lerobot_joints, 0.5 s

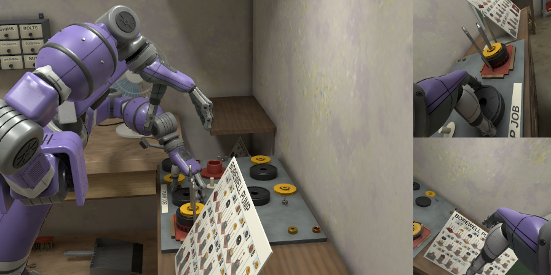R joints 37 122 50 113 118 -88 45, 378 -243 393, 0 0 -100, 100 0 0, 96, tips 15 -12 123, 21 106 124, 4 106 125, -13 107 122. L joints 111 79 -84 136 76 -51 12, 412 182 34, 0 0 -100, -67 74 0, 91, tips 15 6 124, 24 -100 125, 6 -101 126, -10 -40 66. Torso joints 298. Base. Camera 344 -1233 707, 9 94 -33, 99 -10 -3
{"right_j1.pos": 36.6, "right_j2.pos": 122.4, "right_j3.pos": 49.7, "right_j4.pos": 113.4, "right_j5.pos": 117.7, "right_j6.pos": -88.3, "right_j7.pos": 45.3, "right_grip.pos": 100, "right_thumb_x.pos": 14.9, "right_thumb_y.pos": -12.0, "right_thumb_z.pos": 123.1, "right_index_x.pos": 21.1, "right_index_y.pos": 105.6, "right_index_z.pos": 124.2, "right_middle_x.pos": 3.9, "right_middle_y.pos": 106.3, "right_middle_z.pos": 125.3, "right_ring_x.pos": -12.5, "right_ring_y.pos": 106.7, "right_ring_z.pos": 121.6, "left_j1.pos": 110.9, "left_j2.pos": 79.3, "left_j3.pos": -83.5, "left_j4.pos": 136.4, "left_j5.pos": 75.9, "left_j6.pos": -50.8, "left_j7.pos": 11.9, "left_grip.pos": 95, "left_thumb_x.pos": 14.9, "left_thumb_y.pos": 5.9, "left_thumb_z.pos": 124.4, "left_index_x.pos": 23.8, "left_index_y.pos": -100.5, "left_index_z.pos": 125.5, "left_middle_x.pos": 6.2, "left_middle_y.pos": -100.7, "left_middle_z.pos": 125.5, "left_ring_x.pos": -9.9, "left_ring_y.pos": -40.2, "left_ring_z.pos": 66.2, "t1.pos": 298.3, "forward.pos": 0.0, "left.pos": 0.0, "turn_left.pos": 0.0}

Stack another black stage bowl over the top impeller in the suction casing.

{"right_j1.pos": 36.6, "right_j2.pos": 122.4, "right_j3.pos": 49.7, "right_j4.pos": 113.4, "right_j5.pos": 117.7, "right_j6.pos": -88.3, "right_j7.pos": 45.3, "right_grip.pos": 100, "right_thumb_x.pos": 14.9, "right_thumb_y.pos": -12.0, "right_thumb_z.pos": 123.1, "right_index_x.pos": 21.1, "right_index_y.pos": 105.6, "right_index_z.pos": 124.3, "right_middle_x.pos": 3.9, "right_middle_y.pos": 106.3, "right_middle_z.pos": 125.3, "right_ring_x.pos": -12.6, "right_ring_y.pos": 106.7, "right_ring_z.pos": 121.6, "left_j1.pos": 111.4, "left_j2.pos": 79.4, "left_j3.pos": -83.0, "left_j4.pos": 136.5, "left_j5.pos": 76.7, "left_j6.pos": -51.4, "left_j7.pos": 11.8, "left_grip.pos": 77, "left_thumb_x.pos": 15.8, "left_thumb_y.pos": -12.7, "left_thumb_z.pos": 126.7, "left_index_x.pos": 23.0, "left_index_y.pos": -92.3, "left_index_z.pos": 127.8, "left_middle_x.pos": 6.2, "left_middle_y.pos": -93.4, "left_middle_z.pos": 125.6, "left_ring_x.pos": -9.9, "left_ring_y.pos": -40.2, "left_ring_z.pos": 63.2, "t1.pos": 298.3, "forward.pos": 0.1, "left.pos": 0.1, "turn_left.pos": 0.0}
